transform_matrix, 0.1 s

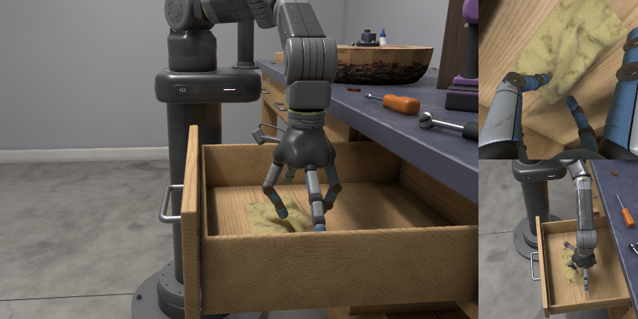R 633 190 659, -2 0 -100, 0 100 0, 44, tips 0 -30 146, 114 0 130, 0 30 146, -114 0 129. Camera 1273 22 953, -95 9 -30, 9 100 0
matrix: -1.000 -0.004 -0.025 0.633 -0.004 1.000 0.004 0.190 0.025 0.004 -1.000 0.659; gripper: 0.044; thumb: 0.000 -0.030 0.146; index: 0.114 0.000 0.130; middle: 0.000 0.030 0.146; ring: -0.114 0.000 0.129

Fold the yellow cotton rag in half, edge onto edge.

matrix: -1.000 -0.009 -0.021 0.634 -0.009 1.000 -0.001 0.190 0.021 -0.001 -1.000 0.659; gripper: 0.042; thumb: 0.000 -0.027 0.146; index: 0.116 0.000 0.129; middle: 0.000 0.027 0.146
